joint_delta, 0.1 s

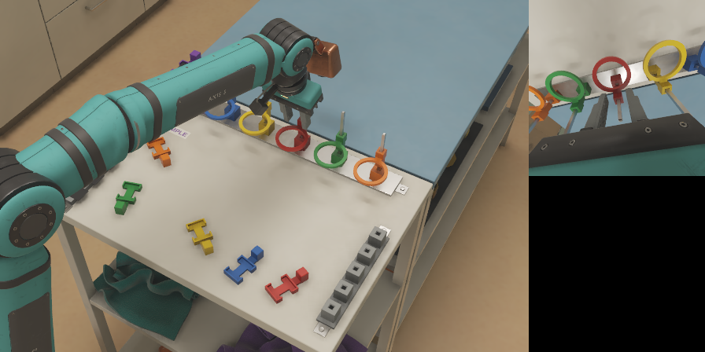R joints -9 7 92 3 66 -11, 779 124 106, 23 8 -97, -33 94 0, 32. Camera 101 -671 1089, 40 54 -74, 80 -60 -1

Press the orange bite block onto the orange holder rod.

R486446566475522591497
